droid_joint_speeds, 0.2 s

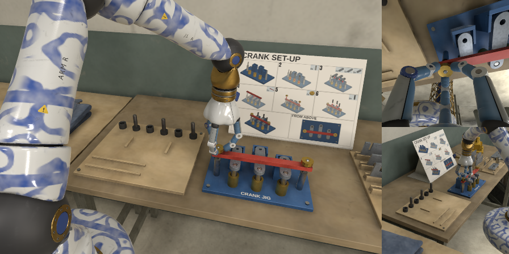R joints -9 36 -49 101 32 59 82, 468 -206 103, -1 2 -100, -70 -71 0, 23, tips 0 -20 146, 16 10 146, -18 10 146. Torso joints 514. Base. Camera -106 -269 537, 81 20 -54, 24 -97 0

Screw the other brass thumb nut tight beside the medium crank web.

[-0.27, 0.21, -0.44, 0.03, 0.34, 0.12, 1.82, 0.94, 0.000, 0.000, 0.000, 0.000, 0.000, 0.000, 0.000, 0.000, 0.000, 0.000, 0.000, 0.000, 0.00]
